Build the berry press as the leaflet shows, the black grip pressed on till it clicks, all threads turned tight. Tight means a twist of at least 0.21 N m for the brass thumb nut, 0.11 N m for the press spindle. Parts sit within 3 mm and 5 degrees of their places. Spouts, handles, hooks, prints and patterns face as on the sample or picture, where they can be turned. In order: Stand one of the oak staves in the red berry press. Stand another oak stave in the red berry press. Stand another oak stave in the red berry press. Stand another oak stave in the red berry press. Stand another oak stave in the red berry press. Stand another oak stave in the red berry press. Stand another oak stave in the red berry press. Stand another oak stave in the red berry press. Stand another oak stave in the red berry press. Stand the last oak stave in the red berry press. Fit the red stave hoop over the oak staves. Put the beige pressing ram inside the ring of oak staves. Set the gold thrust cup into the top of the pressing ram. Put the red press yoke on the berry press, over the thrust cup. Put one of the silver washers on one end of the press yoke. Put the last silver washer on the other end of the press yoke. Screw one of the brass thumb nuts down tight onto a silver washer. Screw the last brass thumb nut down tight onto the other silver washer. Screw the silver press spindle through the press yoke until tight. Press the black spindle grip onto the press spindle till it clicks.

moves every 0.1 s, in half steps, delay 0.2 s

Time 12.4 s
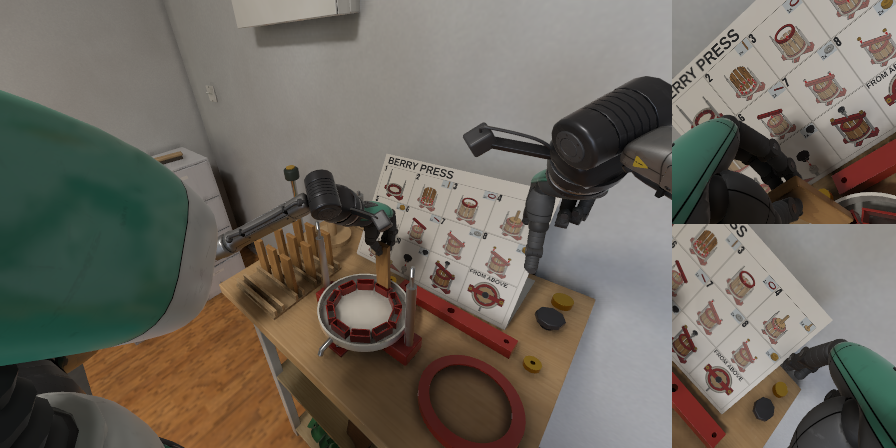C533 R564572338500600500548500588096t515488623i523606624m506606625r490540566l479539560e569545235 L515602376509599512430515430005t515464624i524444625m506444625r490457556l478459551e413590354

L500512500
L498512500t508456473i494525487
L498510500
L500510500t505465483i496519491m499517491
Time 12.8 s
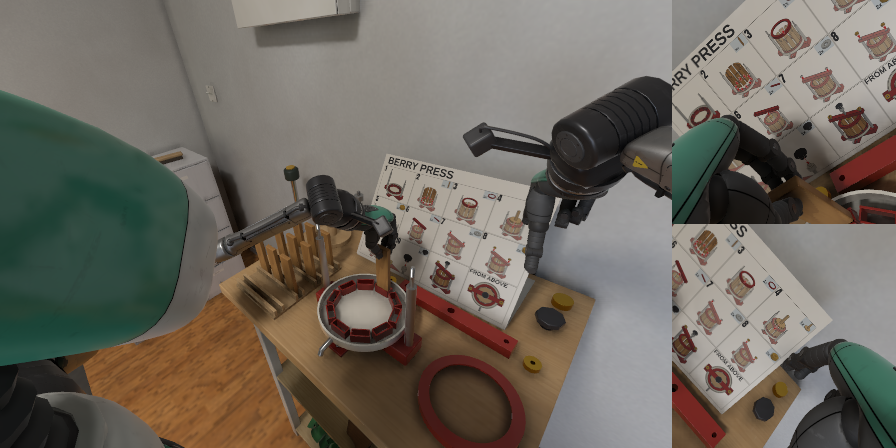C533 R564572338500600500548500588096t515488623i523606624m506606625r490540566l479539560e569545235 L515605376509599511430514430005t515464624i524444625m506444625r490457556l478459551e413591354

L500510500t501487496i499507498m500506498
L500510498t499500500i500499500m499500500
Lt500501500m498499500
L500502500t500501499i500498499m499498499
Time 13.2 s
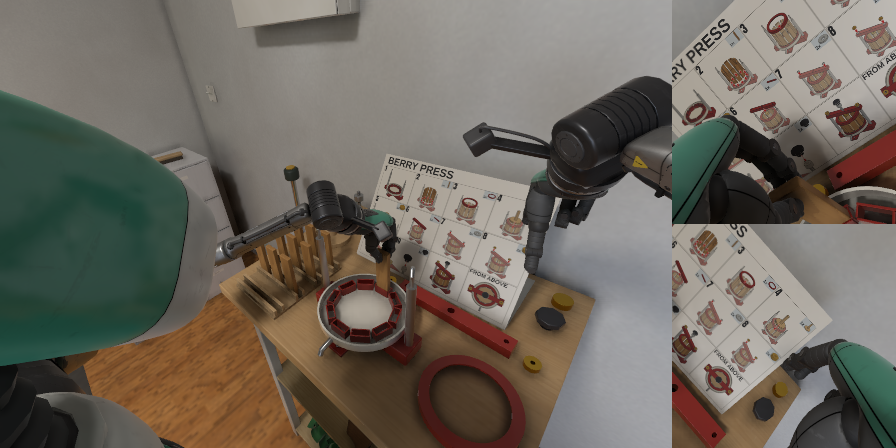C533 R564572338500600500548500588096t515488623i523606624m506606625r490540566l479539560e569545235 L515607376509599511430514430008t515466624i524443626m507443626r490457556l478459551e412592354

Lt500501499i500498499m499498499
Lt500504500i500494500m499494500r500501501l500501501
Lt500508500i500491500m500491500r500501502
Lt500506500r500502506l500501504
